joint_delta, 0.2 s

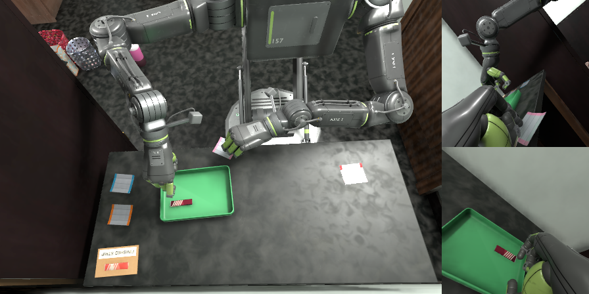R joints 103 73 -98 106 73 -62 38, 512 -357 838, 0 1 -100, 100 1 0, 22, tips 16 21 106, 17 73 107, 6 44 74, -10 40 66, -21 39 60. L joints 57 12 -74 104 37 -34 23, 405 -214 798, 19 -56 -81, -26 76 -59, 0, tips 21 -44 80, 18 -48 125, 6 -43 74, -10 -40 67, -22 -39 60. Torso joints 238. Base. Camera 754 -172 1512, -45 -8 -89, 0 100 -9

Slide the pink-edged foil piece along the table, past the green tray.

R500500500500500500500501t500500500i500499500m500500500r500500500l500500500 L491502496495494510496500t500499500i500500500m500500500r500500500l500500500 B500500500
